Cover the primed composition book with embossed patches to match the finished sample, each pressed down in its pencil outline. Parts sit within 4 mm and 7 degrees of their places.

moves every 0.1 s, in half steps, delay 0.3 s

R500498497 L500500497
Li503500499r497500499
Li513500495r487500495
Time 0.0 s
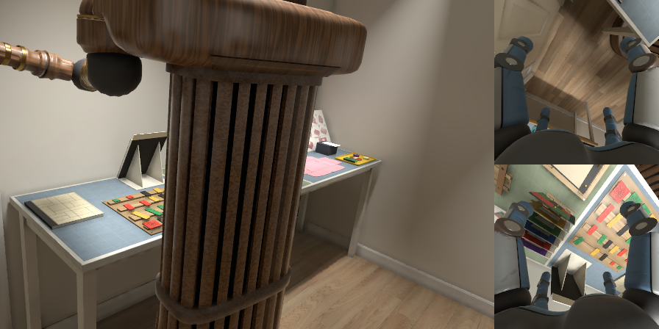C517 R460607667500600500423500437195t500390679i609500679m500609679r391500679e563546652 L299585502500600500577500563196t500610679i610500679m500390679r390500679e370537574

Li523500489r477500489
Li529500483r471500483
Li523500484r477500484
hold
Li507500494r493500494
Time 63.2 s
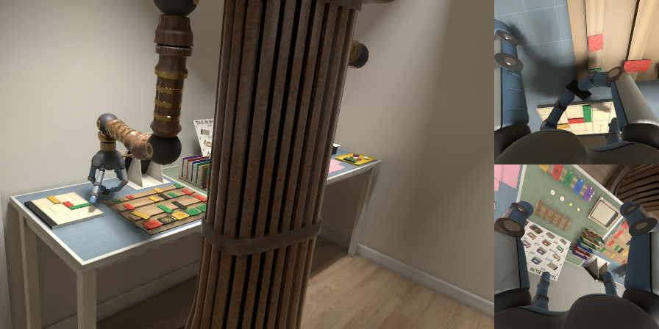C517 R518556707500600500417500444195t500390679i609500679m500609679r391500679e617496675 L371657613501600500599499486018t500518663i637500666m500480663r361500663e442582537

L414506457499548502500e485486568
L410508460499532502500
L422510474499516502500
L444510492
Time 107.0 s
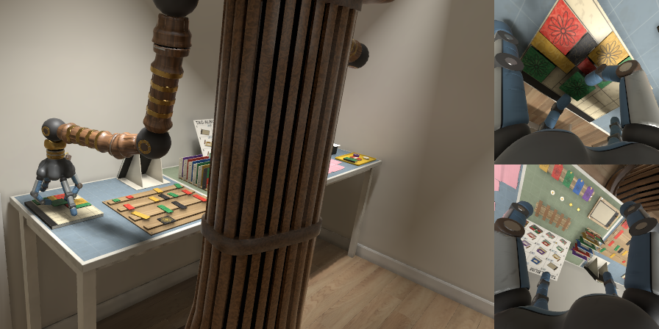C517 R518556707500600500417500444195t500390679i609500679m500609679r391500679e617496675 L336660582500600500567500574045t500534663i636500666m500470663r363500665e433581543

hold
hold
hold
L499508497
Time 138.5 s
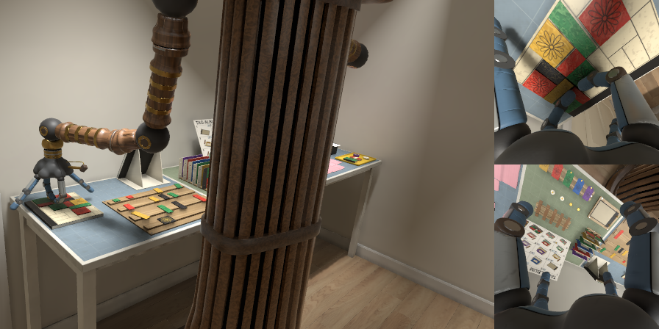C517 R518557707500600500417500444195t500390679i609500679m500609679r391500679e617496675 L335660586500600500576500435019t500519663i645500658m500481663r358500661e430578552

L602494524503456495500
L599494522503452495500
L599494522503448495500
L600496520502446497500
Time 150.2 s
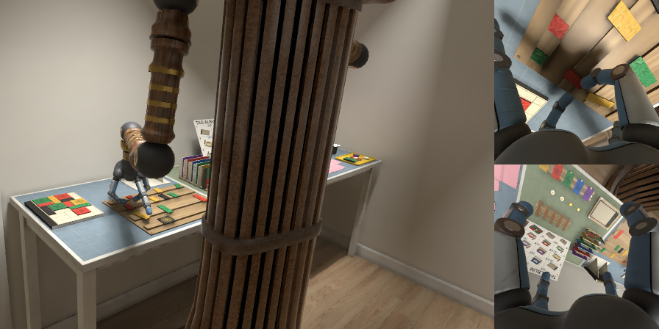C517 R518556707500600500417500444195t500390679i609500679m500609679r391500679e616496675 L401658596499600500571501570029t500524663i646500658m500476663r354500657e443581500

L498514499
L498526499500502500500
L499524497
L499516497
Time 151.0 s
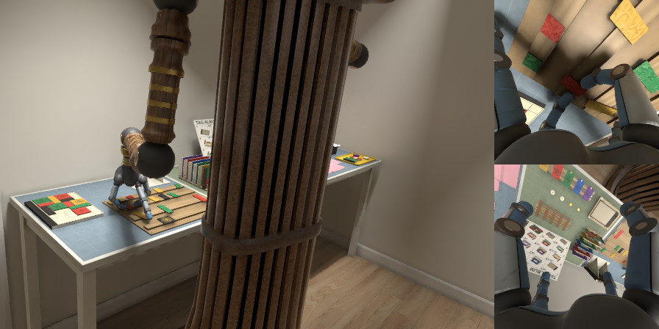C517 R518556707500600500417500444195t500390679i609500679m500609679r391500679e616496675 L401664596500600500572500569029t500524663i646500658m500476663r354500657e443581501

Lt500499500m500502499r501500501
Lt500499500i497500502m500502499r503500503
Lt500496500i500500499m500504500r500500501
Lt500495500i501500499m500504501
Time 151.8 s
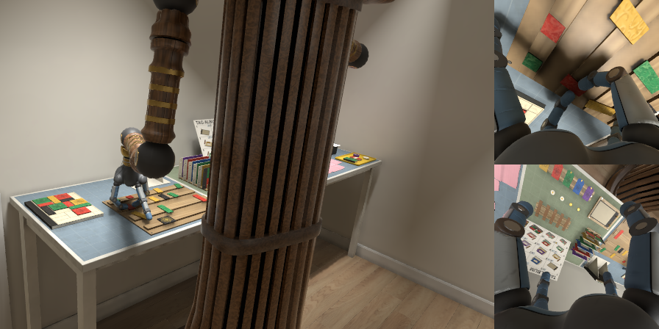C517 R518556707500600500417500444195t500390679i609500679m500609679r391500679e616496675 L400664596500600500572500569018t500518664i645500657m500481664r355500658e443581501

Li496500503r502500501
Li497500502r501500501
Li498500502r503500502
L498496496
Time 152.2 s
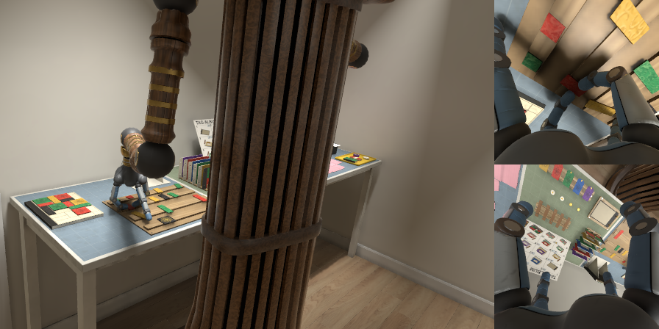C517 R518556707500600500417500444195t500390679i609500679m500609679r391500679e616496675 L400664596500600500572500569018t500518663i642500661m500481663r357500660e443581501

L487486490
L473474484500504500500
L444472469500522500500e490498494
L420476454500544500500e484498492
L418484451501558498500e483498497
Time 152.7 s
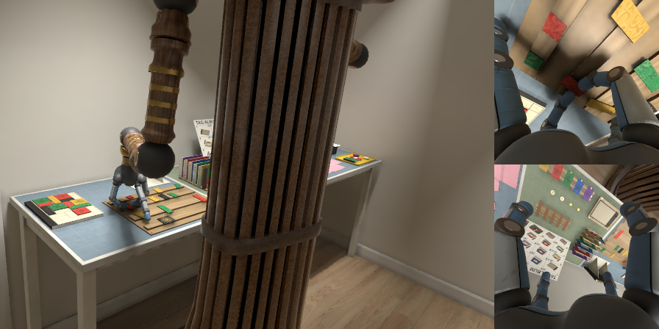C517 R518556707500600500417500444195t500390679i609500679m500609679r391500679e616496675 L399663595500600500572500569018t500518663i640500663m500481663r361500663e443581501

L425490457500566500500e484498500
L434494463499570502500e481498500
L439498466500572500500e478498501
L439498466502572501500
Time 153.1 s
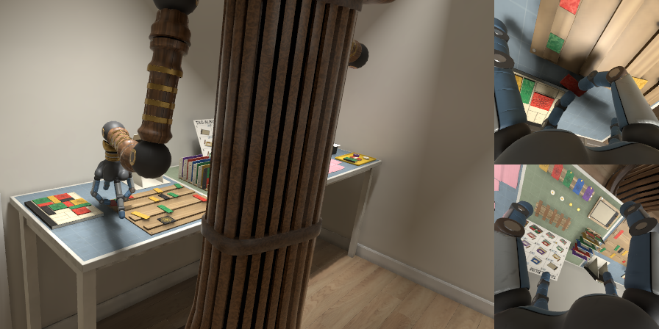C517 R518556707500600500417500444195t500390679i609500679m500609679r391500679e616496675 L384657587501600500589499545018t500518663i640500663m500481663r361500663e440581499

L438498463501570503500
L435502461499570502500
L429502459499570502500e468498502
L420506454502562501500e462496501
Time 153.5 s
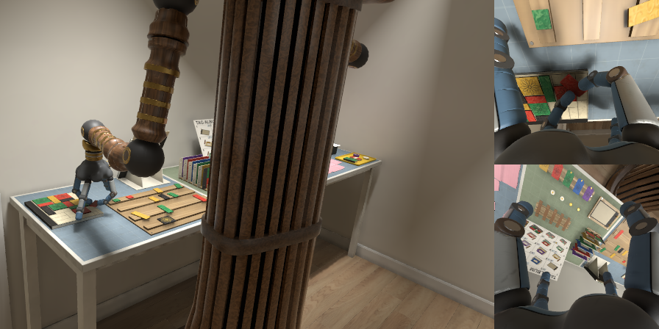C517 R518556707500600500417500444195t500390679i609500679m500609679r391500679e617496675 L370657580501600501600499491018t500518663i640500663m500481663r361500663e436580499

L413508450502550501500e462494505
L429512459501528503500e470496508
L454514472
L477508484
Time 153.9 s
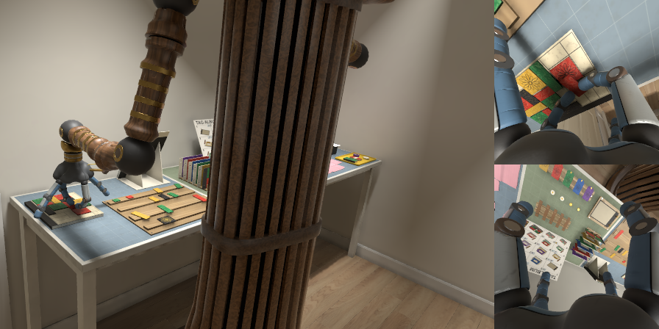C517 R518557707500600500417500444195t500390679i609500679m500609679r391500679e617496675 L354657571501600500582499443018t500518663i640500663m500481663r361500663e429579499

hold
hold
hold
L501508498
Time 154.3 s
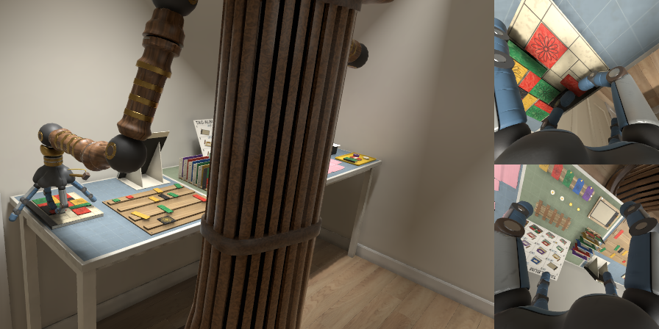C517 R518556707500600500417500444195t500390679i609500679m500609679r391500679e617496675 L343660564501600500574500433018t500518663i640500663m500481663r361500663e424579500

L501518498
L501516498
L499510497500502500500t500500499
Lt500499500m500501500
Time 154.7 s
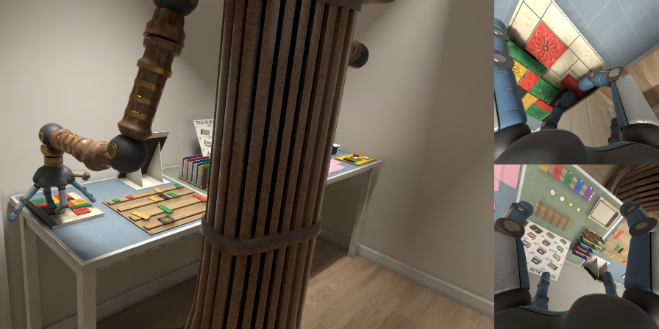C517 R518556707500600500417500444195t500390679i609500679m500609679r391500679e617496675 L343661564500600500574500433018t500518663i640500663m500481663r361500663e425579500

Lt500501500m500499500
Lt500501500m500498500
Lt500503500m500497500
L501500498t500504500i503500498m500497500r497500498
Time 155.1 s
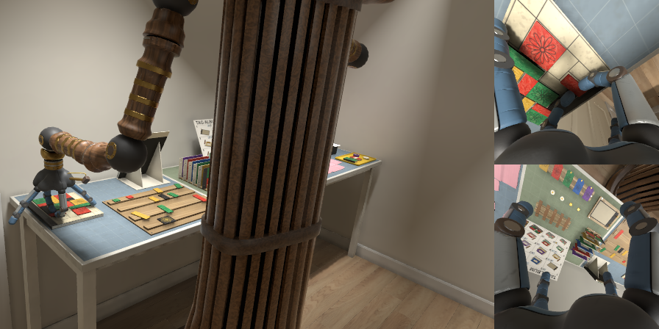C517 R518556707500600500417500444195t500390679i609500679m500609679r391500679e617496675 L343663564500600500574500433018t500518663i640500663m500481663r361500663e424579500

Lt500503500i504500496r495500496
Li504500496r495500496
Li502500498r496500497
Li503500497
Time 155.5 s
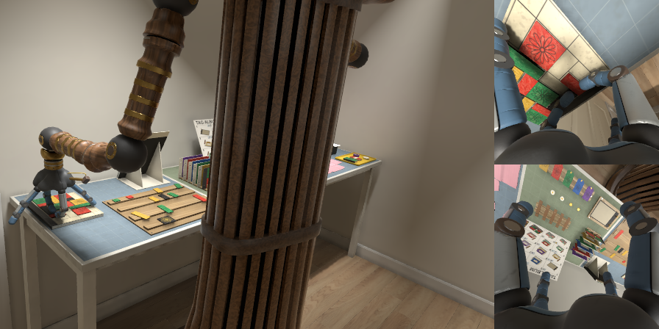C517 R518556707500600500417500444195t500390679i609500679m500609679r391500679e617496675 L343663564500600500574500433023t500521663i641500662m500479663r360500662e424579500

Li503500497r499500499
Li503500497
Li506500494
Lt500497500m500504500
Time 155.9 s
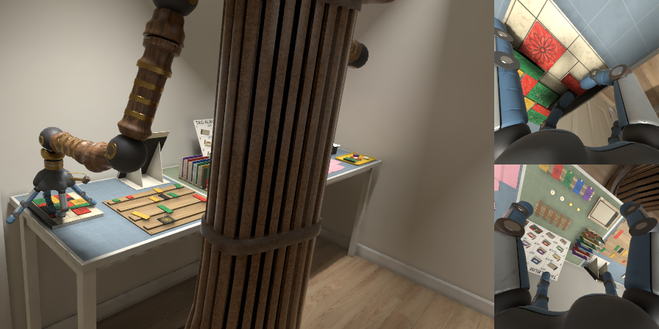C517 R518556707500600500417500444195t500390679i609500679m500609679r391500679e617496675 L343663564500600500574500433026t500523663i640500663m500478663r354500658e424579500

L501494498t500495500m500506500
L501492498t500495500
L505494503t500495499m500506499
L508498507t500495499m500506499
L506506506t500495500
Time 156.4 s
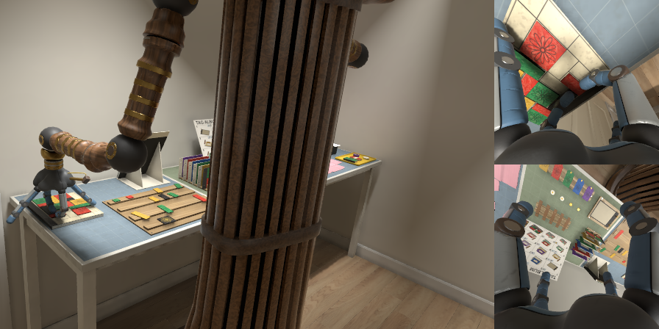C517 R518556707500600500417500444195t500390679i609500679m500609679r391500679e617496675 L343663564500600500574500433020t500520663i640500663m500480664r355500658e424579500

L503510502t500499500i505500496m500501499r501500501
L501510498t500499500i506500495m500501500r499500500
L500508496i505500496m500501500r501500501
L500506496i502500498m500501500r502500502
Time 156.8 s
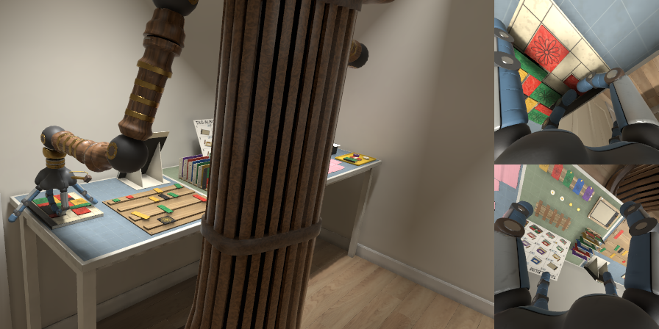C517 R518556707500600500417500444195t500390679i609500679m500609679r391500679e617496675 L344663566500600500574500433007t500514662i640500663m500487663r354500658e425579501

Lr503500503
Li499500501
Li497500502r502500502
Lr501500500
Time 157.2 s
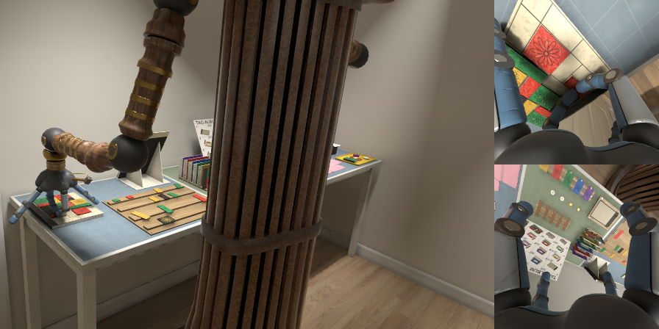C517 R518556707500600500417500444195t500390679i609500679m500609679r391500679e617496675 L344664566500600500574500433004t500512662i645500659m500489662r355500658e425579501

hold
L503502499r499500499
L513490505t500503501i502500499m500497501r495500496
L529478518500496500500t500508501i503500497m500491501r495500496
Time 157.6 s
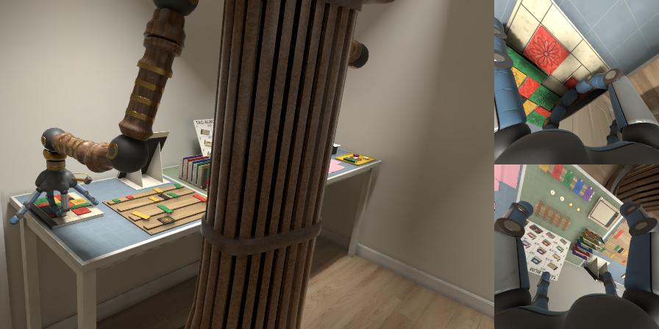C517 R518557707500600500417500444195t500390679i609500679m500609679r391500679e617496675 L344664566500600500574500433004t500512661i642500661m500489661r358500661e425579501

L555472540500484500500t500511501i504500497m500488501r495500496
L582474558500470500500m500490501r496500496e530506509
L593478567500452500500i504500496e529506510
L594484568501436498500t500502500i502500498r497500497e529508518
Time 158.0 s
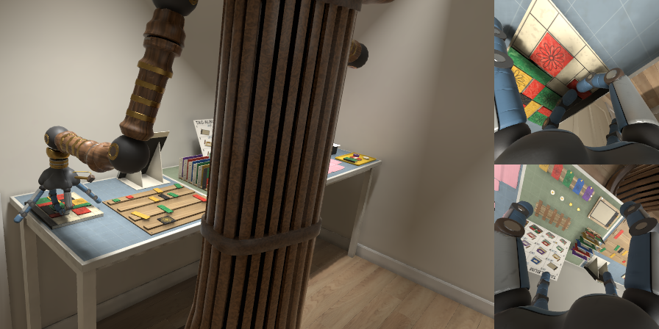C517 R518556707500600500417500444195t500390679i609500679m500609679r391500679e617496675 L347662568500600500575500434010t500515662i644500659m500486662r358500661e427579501

L587490564499430497500r495500496e528508524
L579492559499428497500i503500497e524506526
L574494556501426498500r497500497e521506527
L573496553501428498500e518506525
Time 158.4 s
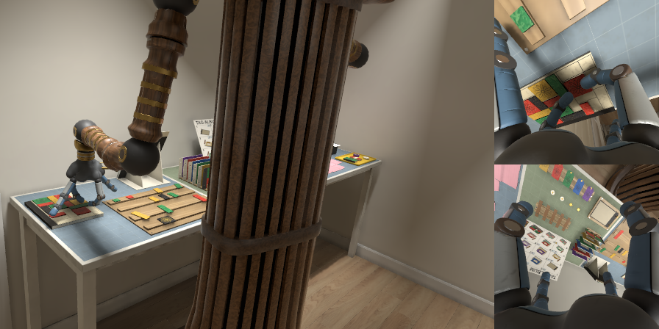C517 R518556707500600500417500444195t500390679i609500679m500609679r391500679e617496675 L366657582499600500593501464028t500524663i644500659m500476663r358500661e433581502

L576498553501428498500e515506525
L578498556501428498500e515504530
L584498562501430498500e514504534
L591500566501434498500e512506538
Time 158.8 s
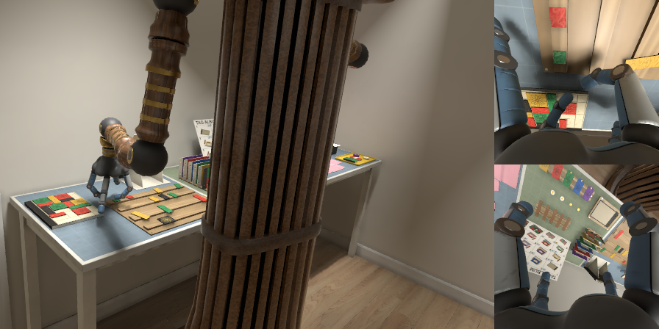C517 R518557707500600500417500444195t500390679i609500679m500609679r391500679e616496675 L383656595499600500598501519029t500524663i644500660m500476663r354500657e438582506

L593504570501448498500
L591508566501466498500
L570510551501484498500
L545512530
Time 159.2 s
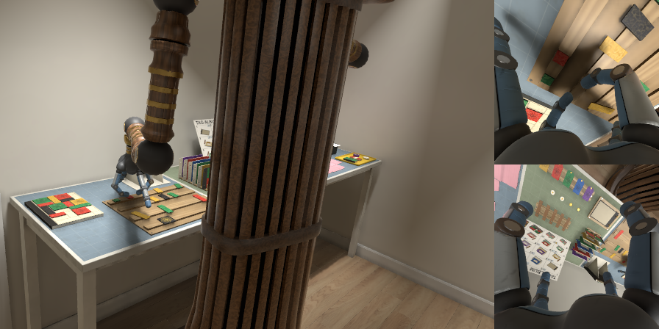C517 R518557707500600500417500444195t500390679i609500679m500609679r391500679e616496675 L402656610499600500574500567029t500524663i644500660m500476663r354500657e441583512

L521508512
L506502501
hold
hold
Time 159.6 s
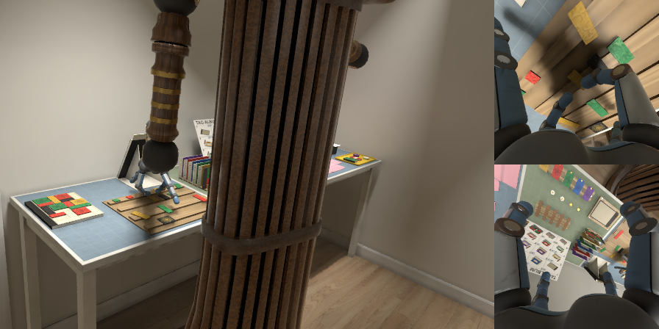C517 R518557707500600500417500444195t500390679i609500679m500609679r391500679e616496675 L418658621500600500562500578029t500524663i644500660m500476663r354500657e443584520

L498514499
L498526499
L499524497
L499514497
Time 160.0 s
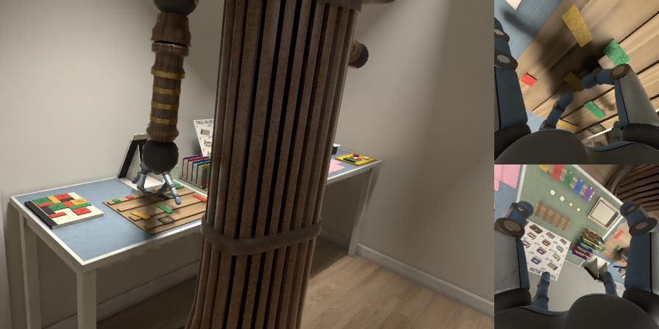C517 R518556707500600500417500444195t500390679i609500679m500609679r391500679e616496675 L419659622500600500563500578029t500524663i644500660m500476663r354500657e443584520

L499506497
hold
hold
Lt500494500i502500498m500505500
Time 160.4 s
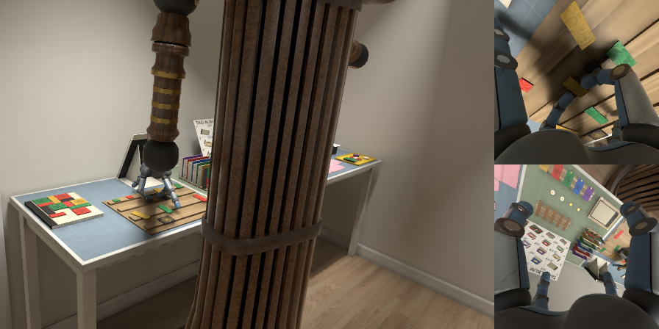C517 R518557707500600500417500444195t500390679i609500679m500609679r391500679e616496675 L419664622500600500563500578029t500524663i644500660m500476663r354500657e443584521

L499500497t500489500
Lt500495500m500506500
Lt500495500i503500497m500506500
Lt500498498m500503498r501500501
Li502500498r503500503
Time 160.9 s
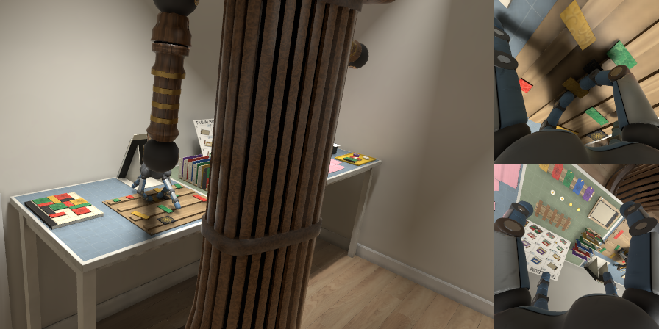C517 R518556707500600500417500444195t500390679i609500679m500609679r391500679e616496675 L418664622500600500563500578021t500519663i643500660m500479663r354500657e443584521

Li501500499r505500504
Li501500499m500502498r505500504
Lt500498499r503500502
Lr502500502
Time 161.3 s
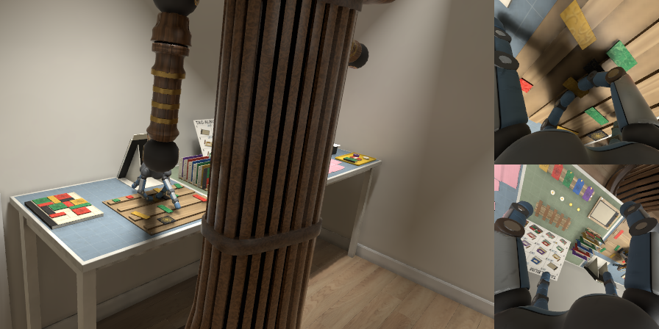C517 R518556707500600500417500444195t500390679i609500679m500609679r391500679e616496675 L418664622500600500563500578018t500517664i642500661m500480664r354500658e443584521

hold
L492492493
L483478485
L460470469
L429472448500502500500i502500498r499500499
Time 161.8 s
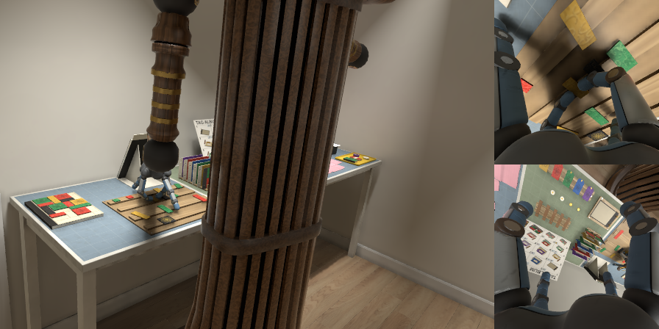C517 R518556707500600500417500444195t500390679i609500679m500609679r391500679e616496675 L418664622500600500563500578018t500517663i640500663m500480663r359500662e443584521

L406480432
L400486426500504500500e490496470
L396494424500506500500r501500501e488496477
L397498427
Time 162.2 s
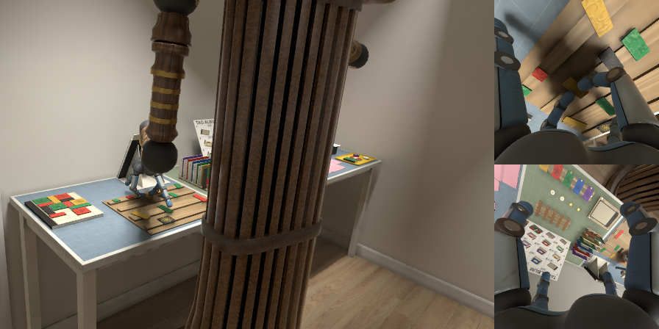C517 R518557707500600500417500444195t500390679i609500679m500609679r391500679e616496675 L409658616500600500563500577018t500517664i639500663m500480663r360500663e442583516

L397504427499504502500
L401508429r499500499
L418510439
L442512456
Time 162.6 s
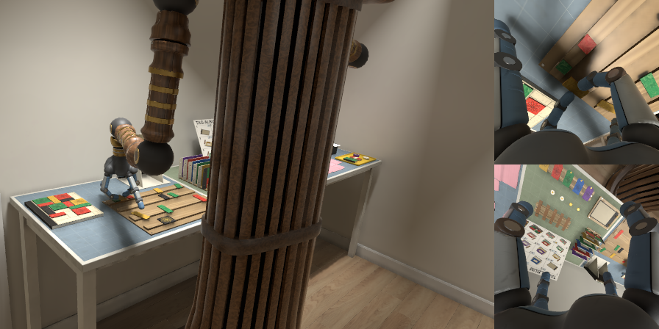C517 R518556707500600500417500444195t500390679i609500679m500609679r391500679e616496675 L387657600501600501566499575018t500517664i638500665m500480663r360500663e441583510

L468512476r501500500
L487506490
hold
hold
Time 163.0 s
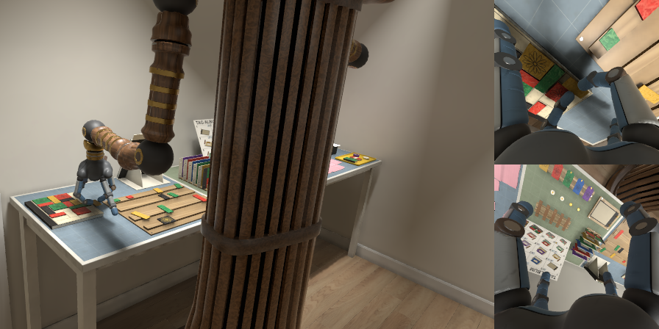C517 R518556707500600500417500444195t500390679i609500679m500609679r391500679e617496675 L369659587501600500567499574018t500517664i638500665m500480663r359500662e441583512

L501508498
L500516500
L500516500
L501510498i503500497m500502499
